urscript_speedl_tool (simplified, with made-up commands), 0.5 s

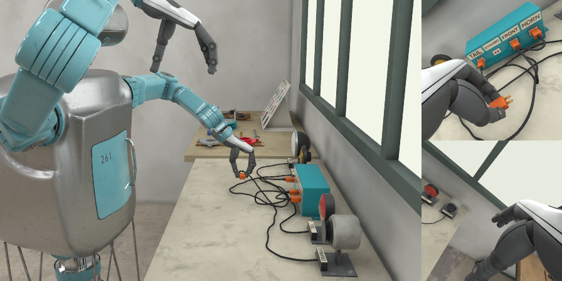R -55 55 825, 0 100 0, 97 0 -23, 96, tips 15 -12 123, 21 106 124, 4 106 125. L 103 452 1349, 1 99 -13, -99 -1 -17, 15, tips 14 -28 125, 20 -57 126, 4 -58 125. Base. Camera 533, 0 24 97, 100 2 0

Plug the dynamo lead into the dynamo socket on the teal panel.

right: speedl(in_tool([0.000, 0.000, 0.000, 0.00, 0.00, 0.00]), a=5)
right: rq_move(0)
right: set_thumb([0.000, 0.000, 0.000])
right: set_index([0.000, 0.000, 0.000])
right: set_middle([0.000, 0.000, 0.000])
left: speedl(in_tool([0.043, -0.072, 0.006, 0.27, 0.01, -1.87]), a=5)
left: rq_move(255)
left: set_thumb([0.000, 0.000, 0.000])
left: set_index([0.000, 0.000, 0.000])
left: set_middle([0.000, 0.000, 0.000])
set_base([0.000, 0.000, 0.000])
